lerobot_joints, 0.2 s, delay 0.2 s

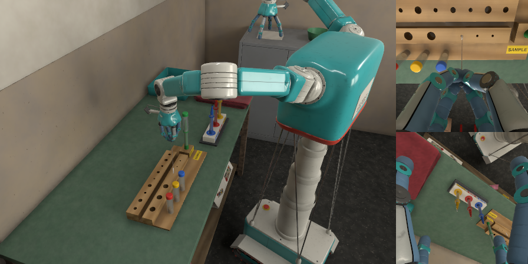R joints 113 51 -67 103 122 -101 -19, 359 -110 477, 0 0 -100, -19 98 0, 126, tips 0 -73 123, 72 0 123, 0 72 123, -72 0 123. L joints 102 94 -121 103 -75 64 -6, 394 500 221, -1 0 -100, 91 -42 -1, 0, tips 0 5 123, 5 0 124, 0 -7 124, -6 0 124. Torso joints 506. Base. Camera -255 1131 903, 51 -63 -59, -78 -63 -1
{"right_j1.pos": 112.7, "right_j2.pos": 50.6, "right_j3.pos": -67.5, "right_j4.pos": 102.8, "right_j5.pos": 121.6, "right_j6.pos": -100.8, "right_j7.pos": -19.3, "right_grip.pos": 100, "right_thumb_x.pos": 0.0, "right_thumb_y.pos": -72.6, "right_thumb_z.pos": 123.2, "right_index_x.pos": 72.4, "right_index_y.pos": 0.0, "right_index_z.pos": 123.3, "right_middle_x.pos": 0.0, "right_middle_y.pos": 72.4, "right_middle_z.pos": 123.3, "right_ring_x.pos": -72.4, "right_ring_y.pos": 0.0, "right_ring_z.pos": 123.3, "left_j1.pos": 101.9, "left_j2.pos": 94.0, "left_j3.pos": -121.1, "left_j4.pos": 103.2, "left_j5.pos": -74.7, "left_j6.pos": 63.6, "left_j7.pos": -5.9, "left_grip.pos": 0, "left_thumb_x.pos": 0.0, "left_thumb_y.pos": 4.6, "left_thumb_z.pos": 123.2, "left_index_x.pos": 5.1, "left_index_y.pos": 0.0, "left_index_z.pos": 124.0, "left_middle_x.pos": 0.0, "left_middle_y.pos": -7.4, "left_middle_z.pos": 123.7, "left_ring_x.pos": -6.4, "left_ring_y.pos": 0.0, "left_ring_z.pos": 124.3, "t1.pos": 505.7, "forward.pos": 0.0, "left.pos": 0.0, "turn_left.pos": 0.0}

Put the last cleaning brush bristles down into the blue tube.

{"right_j1.pos": 112.7, "right_j2.pos": 50.7, "right_j3.pos": -67.5, "right_j4.pos": 102.9, "right_j5.pos": 121.6, "right_j6.pos": -100.8, "right_j7.pos": -19.3, "right_grip.pos": 100, "right_thumb_x.pos": 0.0, "right_thumb_y.pos": -72.5, "right_thumb_z.pos": 123.2, "right_index_x.pos": 72.3, "right_index_y.pos": 0.0, "right_index_z.pos": 123.3, "right_middle_x.pos": 0.0, "right_middle_y.pos": 72.3, "right_middle_z.pos": 123.3, "right_ring_x.pos": -72.3, "right_ring_y.pos": 0.0, "right_ring_z.pos": 123.3, "left_j1.pos": 109.6, "left_j2.pos": 97.6, "left_j3.pos": -116.0, "left_j4.pos": 110.9, "left_j5.pos": -74.0, "left_j6.pos": 74.4, "left_j7.pos": 1.6, "left_grip.pos": 0, "left_thumb_x.pos": 0.0, "left_thumb_y.pos": 3.0, "left_thumb_z.pos": 122.2, "left_index_x.pos": 2.4, "left_index_y.pos": 0.0, "left_index_z.pos": 122.3, "left_middle_x.pos": 0.0, "left_middle_y.pos": -3.7, "left_middle_z.pos": 122.9, "left_ring_x.pos": -3.4, "left_ring_y.pos": 0.0, "left_ring_z.pos": 123.3, "t1.pos": 505.7, "forward.pos": 0.1, "left.pos": 0.0, "turn_left.pos": 0.0}
